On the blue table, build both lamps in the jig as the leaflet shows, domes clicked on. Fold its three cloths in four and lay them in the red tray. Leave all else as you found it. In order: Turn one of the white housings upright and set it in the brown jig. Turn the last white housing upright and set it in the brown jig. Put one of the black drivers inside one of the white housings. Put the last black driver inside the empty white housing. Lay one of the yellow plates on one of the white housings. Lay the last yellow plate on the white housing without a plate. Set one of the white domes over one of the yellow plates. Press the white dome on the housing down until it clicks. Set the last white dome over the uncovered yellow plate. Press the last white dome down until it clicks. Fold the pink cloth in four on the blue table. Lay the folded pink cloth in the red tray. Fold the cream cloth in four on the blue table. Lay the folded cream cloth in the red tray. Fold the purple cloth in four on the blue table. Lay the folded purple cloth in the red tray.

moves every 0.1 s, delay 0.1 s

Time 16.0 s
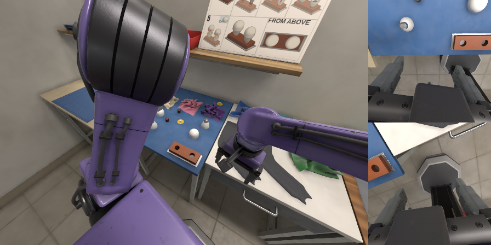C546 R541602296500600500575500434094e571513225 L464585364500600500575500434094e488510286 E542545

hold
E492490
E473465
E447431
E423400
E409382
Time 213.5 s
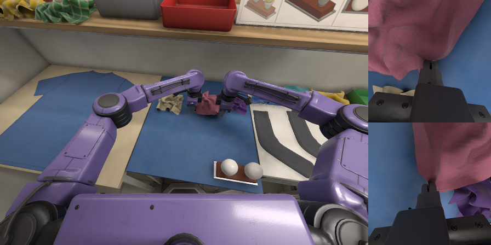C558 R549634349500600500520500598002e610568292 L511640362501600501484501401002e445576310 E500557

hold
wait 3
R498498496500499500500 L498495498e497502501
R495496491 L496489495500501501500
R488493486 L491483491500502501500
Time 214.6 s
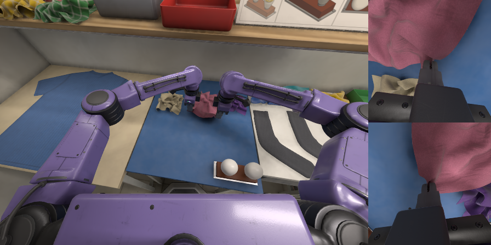C558 R542630342500600500519500598002e609566293 L506632356500600501482501402002e433571310 E500557

R469483474 L468482469e458487494
R469483474 L468482469e458488491
R470483474500500501500 L468482469e460488489
R472479475 L470480470e462485487
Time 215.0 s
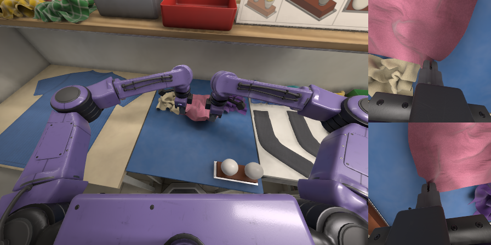C558 R533624334501600500519500598002e607562295 L497627347500600501481501402002e422567308 E500557

R476475476 L471479470e465486486
R478471476 L473475471e468485485
R479470477 L475471472e471483484
R480470477 L476468473e474480483
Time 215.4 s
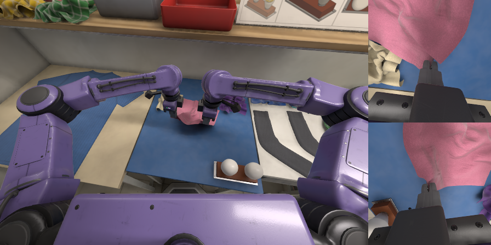C558 R524616325500600500519500598002e603556297 L486620336500600501481501402002e409563303 E500557

R480470477 L477467475e475480482
R480470476 L477466475e476481481
R479470476 L478466475e477482480
R479469477 L478466474e478483479
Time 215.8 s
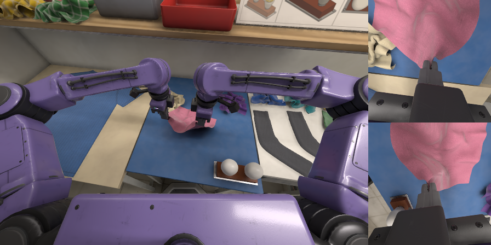C558 R517606317500600500519500598002e599549297 L478608327500600500481501402002e400556297 E500557

R479470477 L478467474
R480470477 L478466474
R482469476e484478496 L479466474
R486468475e488479494 L482465473
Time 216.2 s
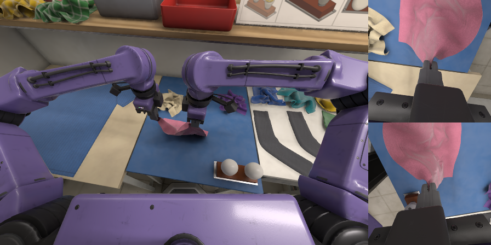C558 R509593308500600500519500598002e591538296 L470595317500600501481501402002e390549287 E500557

R491468473e492479491 L486465472
R494468472e494478488 L489464471
R495468472 L492464471
R495471475 L493467472
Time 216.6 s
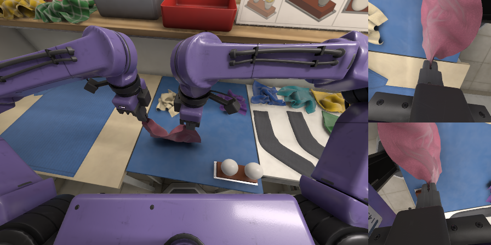C558 R506584300500600500519500598002e589532293 L465585308500600500481500402002e387545281 E500557

R496474478 L494470475
R497480482 L495477481
R498485487 L496483486
R499492493 L498491493
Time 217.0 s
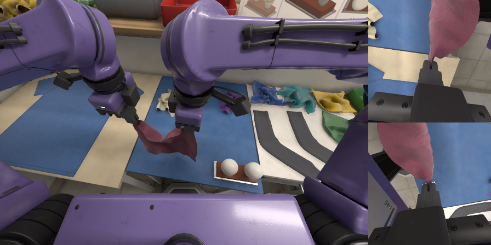C558 R504573291500600500519500598002e588524288 L462573299500600500481500402002e385538274 E500557

L499496497
R500499500
hold
hold
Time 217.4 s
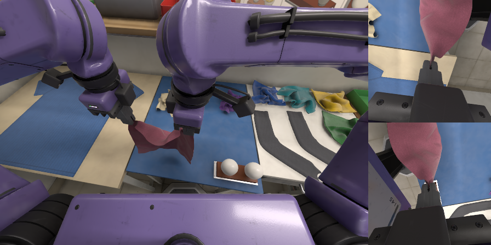C558 R504572289500600500519500598002e588524287 L462571298500600500481500402002e385538273 E500557

hold
hold
hold
hold
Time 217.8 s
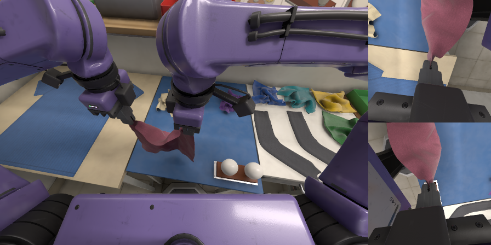C558 R504572290500600500519500598002e588524287 L462571298500600500481500402002e385538273 E500557

hold
hold
hold
hold
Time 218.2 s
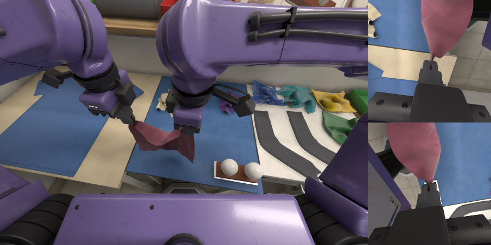C558 R504572290500600500519500598002e587524287 L462572298500600500481500402002e385538273 E500557

hold
hold
hold
hold
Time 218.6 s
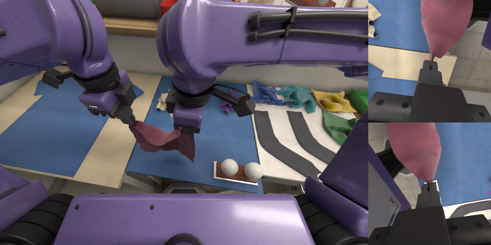C558 R504572290500600500519500598002e588524287 L462572298500600500481500402002e385538273 E500557

hold
hold
hold
hold
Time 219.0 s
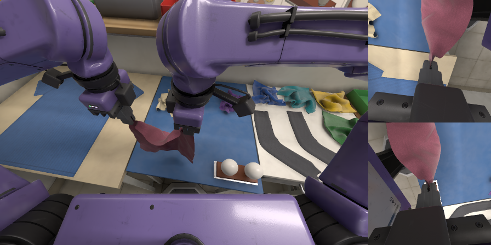C558 R504572290500600500519500598002e588524287 L462572298500600500481500402002e385538273 E500557

hold
hold
hold
hold
R500501500
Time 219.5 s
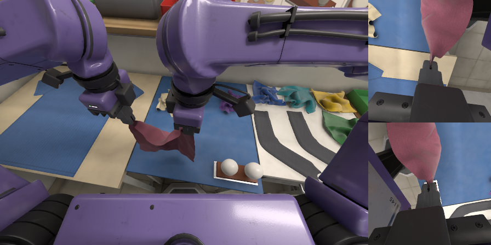C558 R504572290500600500519500598002e588524287 L462572298500600500481500402002e385538273 E500557

R500503499 L498502499
R500506497 L495506498
R500510495e499505505 L491510497
R499513494 L488513496
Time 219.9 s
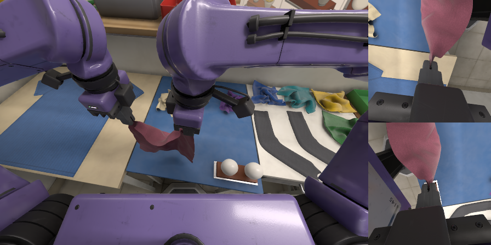C558 R504573289500600500519500598002e587524288 L461572297500600500481500402002e384538273 E500557

R499514493 L487515496e488516494
R499515493 L487516496
R500515493 L487516496
R500515494 L487515496
